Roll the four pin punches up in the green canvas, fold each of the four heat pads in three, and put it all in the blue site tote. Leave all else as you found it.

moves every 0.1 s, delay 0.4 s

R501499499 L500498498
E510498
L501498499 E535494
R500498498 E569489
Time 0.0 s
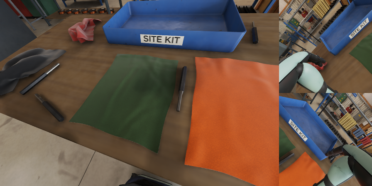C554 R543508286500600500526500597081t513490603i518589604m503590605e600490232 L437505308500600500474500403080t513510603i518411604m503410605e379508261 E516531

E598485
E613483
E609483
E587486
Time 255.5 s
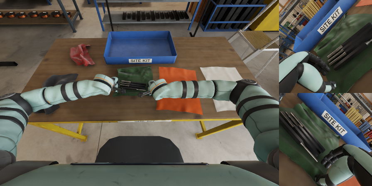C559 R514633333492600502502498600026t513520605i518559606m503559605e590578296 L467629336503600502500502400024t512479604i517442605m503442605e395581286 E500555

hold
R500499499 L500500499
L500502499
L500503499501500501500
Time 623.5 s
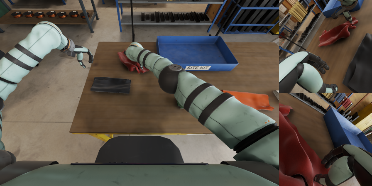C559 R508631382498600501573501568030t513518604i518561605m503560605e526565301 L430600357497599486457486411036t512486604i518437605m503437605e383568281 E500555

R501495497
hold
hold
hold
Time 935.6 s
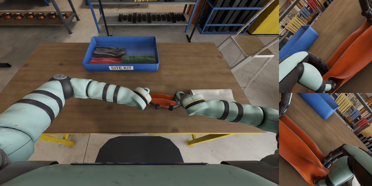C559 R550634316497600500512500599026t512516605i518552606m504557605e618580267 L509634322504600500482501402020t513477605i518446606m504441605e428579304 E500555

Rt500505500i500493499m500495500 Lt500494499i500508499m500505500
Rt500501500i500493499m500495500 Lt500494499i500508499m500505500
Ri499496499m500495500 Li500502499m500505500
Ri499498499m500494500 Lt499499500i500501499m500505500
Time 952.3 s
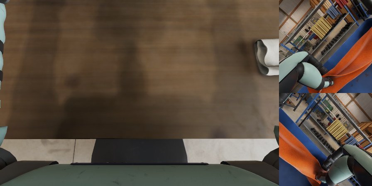C578 R521539393497597524497476597004t512524605i518539604m504543605e561521297 L479539393502597524497524403002t510471605i514457605m504455604e438523298 E500555

R501514492498500500500 L500514492498500500500
R501512489497500499500e504504501 L500512489497501500500
R500509488496500499500 L499509488496501500500
R501506488496500500500 L499507488496500500500
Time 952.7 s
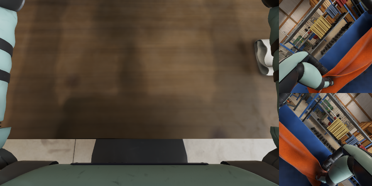C578 R521547395497597524497476597004t512524605i518539604m504543605e559524298 L479547395502597524498524403002t510471605i514457605m504455604e440526299 E500555

R501504490497500500500 L500504490497500500500
R501502493497500500500 L500502492497500500500
R500501495
hold
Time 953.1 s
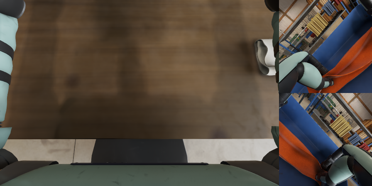C578 R521552391498598519497481598004t512524605i518539604m504543605e563526298 L479552391502598519497519402002t510471605i514457605m504455604e436530299 E500555

hold
L500499498
hold
hold
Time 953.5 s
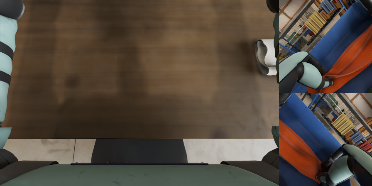C578 R521554389498599516497484599004t512524605i518539604m504543605e564527298 L479554389502599516497516401002t510471605i514457605m504455604e435531299 E500555

R500501498 L499500498
R500503498 L499502498
R501503498 L500503498
R501504499 L500503498
R501504499 L499503499
L499503499
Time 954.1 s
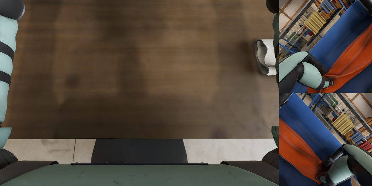C578 R521554389498599516497484599004t512524605i518539604m504543605e564527298 L479554389502599516497516401002t510471605i514457605m504455604e435531299 E500555

R501502499
hold
hold
R500499499 L500499499
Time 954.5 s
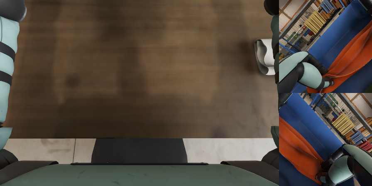C578 R521556389498599516497484599004t513524605i518539604m504543605e565528298 L479556389502599516497516401002t510471605i514457605m504455604e435532299 E500555

hold
hold
hold
R500499498 L500499498
hold
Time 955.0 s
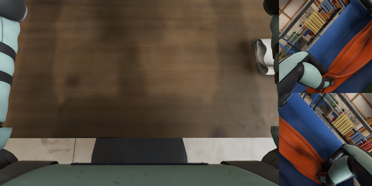C578 R520556389498599516497484599004t512524605i518539604m504543605e564528299 L479556389502599516497516401002t510471605i514457605m504455604e435532300 E500555

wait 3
R501500499t502516496i499493497m500498499 L499500499t504484495i502511496m500499500
R501502499t501501499i500510502m500512502 L499501498t503500499i503497500m500487502
R501502498t500485500i501531503m500523502 L500502498t502519500i503478501m500477502
Rt500478500i500534502m500526501 Lt502526500i502468500m500474502
Rt500476500i499533498m500520500 L500500499t501526499i502469498m500482500
Rt500485499i498523495m500515498 Lt501520498i501482497m500489499
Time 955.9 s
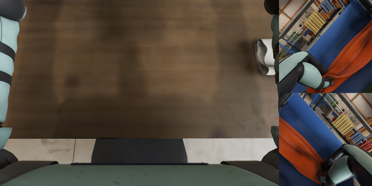C578 R520556389498599516497484599004t513524605i518539604m504544605e564528298 L479556389502599516497516401002t510471605i514457605m504454604e435532299 E500555

Rt500490499i499511496m500508499 Lt500515498i500494499
Rt500494499i500502498m500504499 Lt500511498i500499500
Ri500497500
Ri500497501 L500500497t499504499
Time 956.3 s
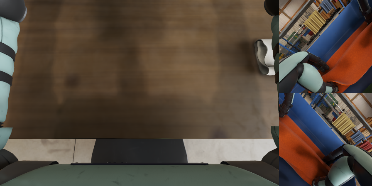C578 R521556389498599516497484599047t513509605i519568609m503568606e565528298 L479556389502599516497516401046t513489605i517430606m504429606e434532299 E500555

R500499497t500499500 L500499497t499501500
L500499497
R501499497t500501500 L500498497t499498501
R500498496 L500498496t499498501
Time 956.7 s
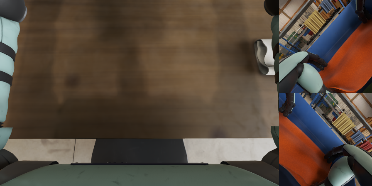C578 R521556389498599516497484599064t513500604i518577605m503576605e565528298 L479556389502599516497516401065t513502603i518424605m504424605e435532299 E500555

R500498496t500501500 L500498496t500497501
Rt500501500 Lt500497501i500501500
R500498497t500502500 L500498496t500492501i500504500m500502500
R500498496 Lt500488501i500507500m500504500
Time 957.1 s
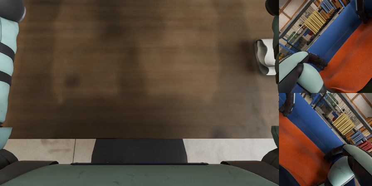C578 R521556388498599516497484599063t513500604i517576606m503576605e566528298 L479556388502599516497516401065t513502603i518424605m504424605e434532299 E500555

L500498497t501487500i500508500
R500498497 L500498497t501492500i500505500m500504500
Lt500496499i500503500m500504500
R501498498 L499498498i500503500m500505500
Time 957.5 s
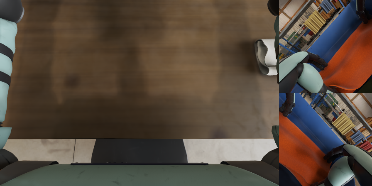C578 R521556388498599516497484599062t513502604i517576606m503576605e566528298 L479556387502599516497516401061t513498605i518425605m504425605e433532299 E500555

R501498498
R500498498 Lm500504500
Li500502500
hold
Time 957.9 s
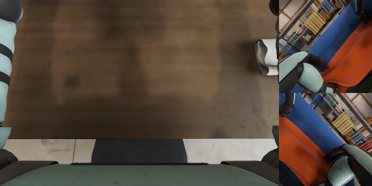C578 R521556387498599516497484599061t513503604i517576606m503576605e567528298 L479556387502599516497516401043t513487605i518432605m504429605e432532299 E500555

Lm500502500
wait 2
R500498498 L500498498t500502500i500499500m500499500
Lt500509501i500491501m500491501
Lt500516501i500483501m500483501
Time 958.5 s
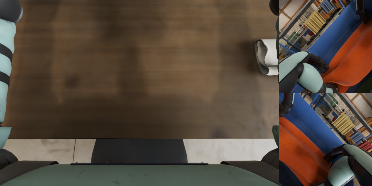C578 R521556387498599516497484599061t513503604i517576606m503576605e567528298 L479555387502599516497516401038t513487604i518436605m504435605e432532299 E500555

Lt500517500i500485500m500482500
Li500488499
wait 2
R500498498
R500497498 L500498498
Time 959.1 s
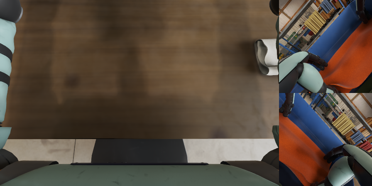C578 R521555387498599516497484599061t513503604i517576606m503576605e567528298 L479555387502599516497516401066t513500605i518421607m504421606e432532299 E500555

L500497499
R500497498
hold
R500497498 L500497498
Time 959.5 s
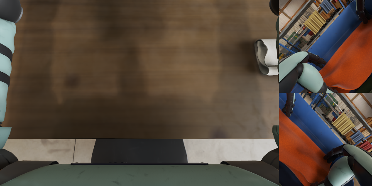C578 R521555387498599516497484599061t513503604i517576606m503576605e567528298 L479555387502599516497516401077t513505604i518416605m504416605e432532299 E500555

R500496498
R500496498 L500497497
R500496498 L500497497
R500495498 L499496497
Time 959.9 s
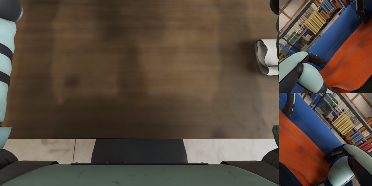C578 R521555387498599516497484599061t513503604i517576606m503576605e567527298 L479555387502599516497516401077t513506604i518416605m504416605e433532299 E500555

R500494498 L499495497
R500493497 L500494497
R500492497 L500493496
R501492497 L500491496
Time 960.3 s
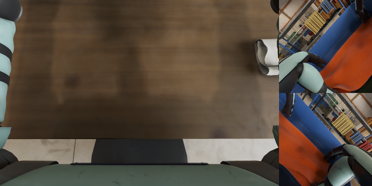C578 R521554387498599516497484599061t513503604i517576606m503576605e567527298 L479554387502599516497516401077t513506604i518416605m504416605e433532299 E500555

R501491497 L500490496
R500491497 L500490496
R500492497 L500490496
R500492497 L500491497
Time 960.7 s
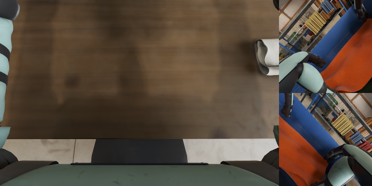C578 R521551387498599516497484599061t513503604i517576606m503576605e566526298 L479552386502599516497516401077t513506604i518416605m504416605e432531299 E500555

R500493497 L500492498
L500494498
R500497498
hold
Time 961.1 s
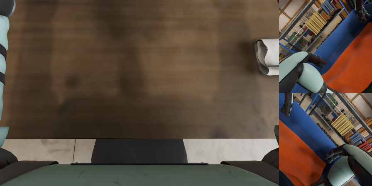C578 R521548386498599516497484599061t513503604i517576606m503576605e566524297 L479548385502599516497516401077t513506604i518416605m504416605e432529299 E500555

hold
hold
R500492497500500501500 L500491497t500495500i500505500m500505500
R500485494 L501484495500500499500
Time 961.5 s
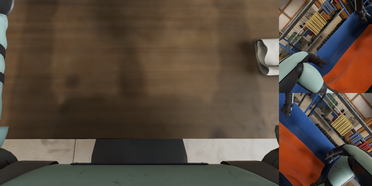C578 R521547386498599516497484599061t513503604i517576606m503576605e566524297 L479547385502599516497516401077t513506604i518416605m504416605e432528299 E500555

R500479491499500501500 L501478492499500498500t500495500
R500475488498500501500 L501476490498500499500t500496500i500503500m500505500
R499475485498500501500 L501476487t500498500i500501500m499500500
R499478483498500501500 L501477484498500500500t500492501i500505501m500503500
R499479480498500500500 L501479480497500500500t500498500i500501500
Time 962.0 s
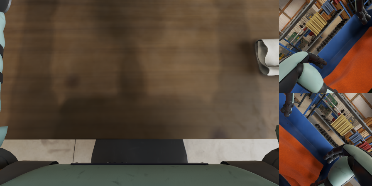C578 R521544385497599516497484599061t513503604i517576606m503576605e566522297 L479544385503599516497516401070t513502605i518420606m504419605e433527298 E500555

R499481477497500500500 L501481477497500500500t500495500i500502500
R499484475497500500500 L501484475497500500500t500485499i500509500m500506500
R499487474497499499500e507491497 L502487474497500500500t500502500i500501500m500501500
R499491474496500500500e508491496 L502491474497500500500
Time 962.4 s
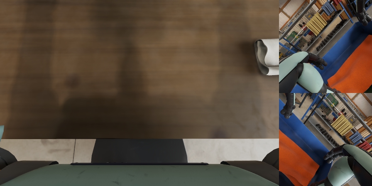C578 R520534380496599513497487599061t513503604i517576606m503576605e568518296 L480534380504599513497513401063t513498605i518422606m503422605e432522298 E500555

R499493474496500500500 L501493474496500500500i500496499
R499494476497500500500 L501495476e491494497
R499496479497500500500 L501496479497500500500e493494497
R499498484 L501497483
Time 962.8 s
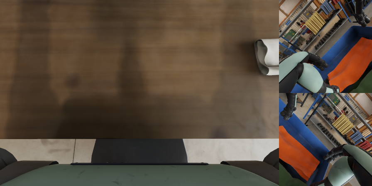C578 R520528370496599509497491599061t513503604i517576606m503576605e573513294 L480528370504599509497509400047t513488605i518429606m504426605e428519297 E500555

R499498488498500500500 L501497487498500500500
R500499493 L500499493
hold
hold
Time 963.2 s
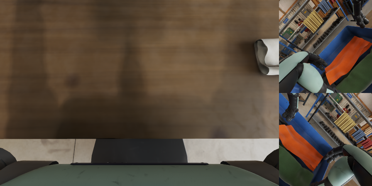C578 R519526360496600505497495600061t513503604i517576606m503576605e578510292 L481526360504600505497505400059t513497605i518425605m504425605e423516295 E500555

hold
hold
hold
hold
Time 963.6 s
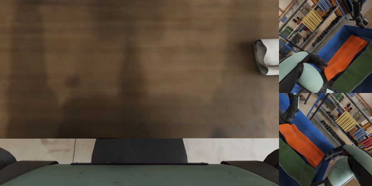C578 R519526357496600503497496600061t513503604i517576606m503576605e579510292 L481526357504600504497504400059t513497605i518425605m504425605e422516295 E500555

R500499499 L500499499
Re498501501 L500500499e502501500
R500499499e498499500 Le502499499
R500499498e498497499 Le502498498
Re498497498 L500500498e502498498
R500500499e498496498 Le502496497
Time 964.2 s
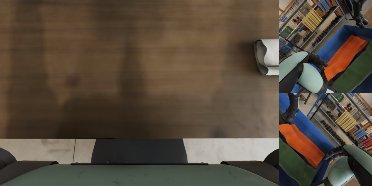C578 R519526357496600503497497600061t513503604i517576606m503576605e579510292 L481526357504600503497503400059t513497605i518425605m504425605e422516295 E500555

Re498495497 Le502496496
Re498494496 Le502495495
Re497493496 Le502493494
Re497493496 Le502493494
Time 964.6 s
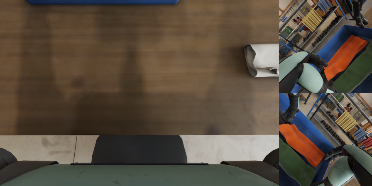C576 R519532360496600503497496600061t513503604i517576606m503576605e579514294 L481532360504600504497504400059t513497605i518425605m504425605e422520297 E500555

R500500499e497491495 Le503492493
Re496490494 Le503491493
Re496490494 Le503490492
Re495491494 Le504490492
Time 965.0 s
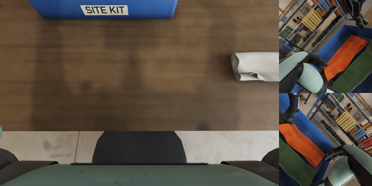C573 R519542365496600503497497600061t513503604i517576606m503576605e579520297 L481542365504600503497504400059t513497605i518425605m504425605e422526300 E500555

Re495490494 Le505489492
Re495490494 Le505489492
Re494491494 Le505490493
Re494491494 Le505490493
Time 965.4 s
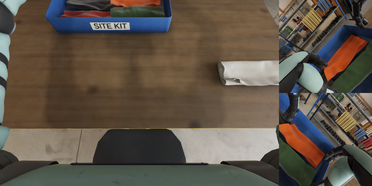C570 R519554372496600503497497600061t513503604i517576606m503576605e578527300 L481554372504600503497504400059t513497605i518425605m504425605e422534303 E500555

R500499498e494491494 Le506490493
Re493491494 Le506489493
Re493491494 Le507489493
Re492490494 Le507489493
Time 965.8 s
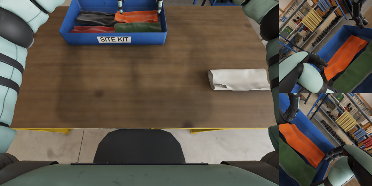C567 R519567379496600503497497600061t513503604i517576606m503576605e577533304 L481566379504600503497503400059t513497605i518425605m504425605e423540305 E500555

Re492490494 Le507489493
Re491491495 L500498498e508489493
R500498499e491491494 Le508489493
Re491490494 Le509488493
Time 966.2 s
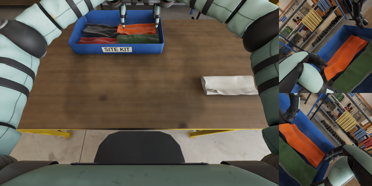C564 R519578384496600503497497600061t513503604i517576606m503576605e575540307 L481577384504600503497503400059t513497605i518425605m504425605e425546308 E500555

Re491490494 Le509488494
Re491491495 Le509489494
R500498498e491492496 Le508491495
Re493494496 L500498498e508492496
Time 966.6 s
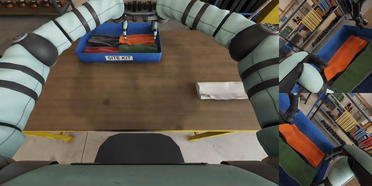C561 R519588389496600503497497600061t513503604i517576606m503576605e572545309 L481588389504600503497503400059t513497605i518425605m504425605e427551310 E500555

Re493496497 Le507494497
Re494496498 L500497499e506495498
R501497498e495497498 Le506495498
Re495498499
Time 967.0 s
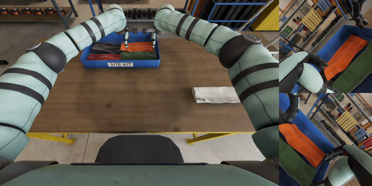C560 R519597393496600503497497600061t513503604i517576606m503576605e569550311 L481597393504600503497503400059t513497605i518425605m504425605e430555311 E500555

L500496498
hold
R500497499
hold
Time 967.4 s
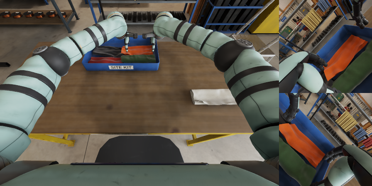C559 R519601395496600503497497600061t513503604i517576606m503576605e568552311 L481601395504600503497503400059t513497605i518425605m504425605e432557311 E500555

hold
hold
B500499500
L500498498 B500494500
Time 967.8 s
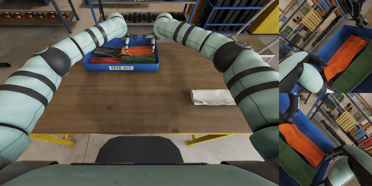C559 R519602395496600503497497600061t513503604i517576606m503576605e567552311 L481602395504600503497503400059t513497605i518425605m504425605e432557311 E500555

B499485500
B498476499
B498467499
B498459499
B497451498
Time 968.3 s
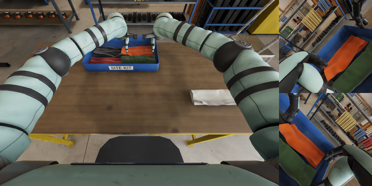C559 R519602395496600503497497600061t513503604i517576606m503576605e569552311 L481602395504600503497504400059t513497605i518425605m504425605e433556311 E500555

B496445498
B496441498
B496437498
B496434498
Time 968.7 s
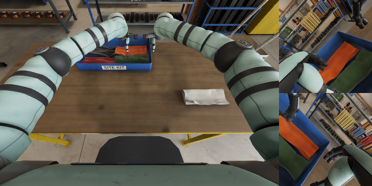C559 R520602395496600503497497600061t513503604i517576606m503576605e569552311 L482601395504600503497504400059t513497605i518425605m504425605e434556311 E500555

B496433498
B496433498
B496434498
B496438498
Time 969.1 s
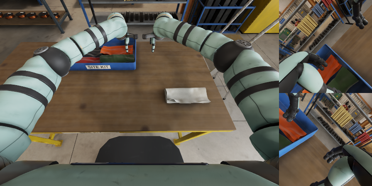C559 R519602395496600503497497600061t513503604i517576606m503576605e568552311 L481601395504600503497504400059t513497605i518425605m504425605e433557311 E500555

B497442498
B497447498
B497453499
B498460499
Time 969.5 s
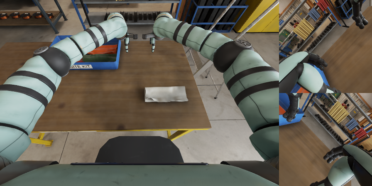C559 R519602395496600503497497600061t513503604i517576606m503576605e567552311 L481601395504600503497503400059t513497605i518425605m504425605e432557311 E500555

B498469499
B498478499
B499487500
hold
